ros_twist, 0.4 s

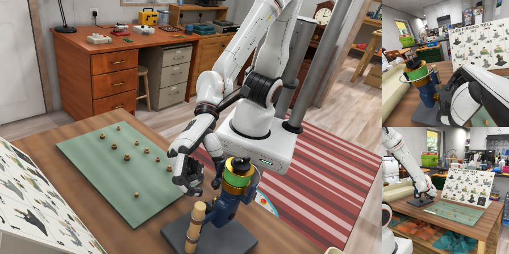R 588 7 80, 38 61 -69, 87 -49 4, 15, tips 24 41 154, 24 93 156, 9 62 105, -14 57 94, -31 55 85. Base. Camera 1015 96 520, -79 -30 -53, -43 89 15

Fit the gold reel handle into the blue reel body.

twist: {linear: {x: -0.024, y: -0.041, z: 0.035}, angular: {x: 0.00, y: 0.00, z: 0.00}}
gripper: {position: 0.032}
thumb: {thumb_x: -0.008, thumb_y: -0.033, thumb_z: 0.019}
index: {index_x: -0.008, index_y: 0.031, index_z: 0.018}
middle: {middle_x: 0.000, middle_y: 0.000, middle_z: 0.000}
ring: {ring_x: 0.000, ring_y: 0.000, ring_z: 0.000}
little: {little_x: 0.000, little_y: 0.000, little_z: 0.000}
cmd_vel: {linear: {x: 0.000, y: 0.000}, angular: {z: 0.000}}
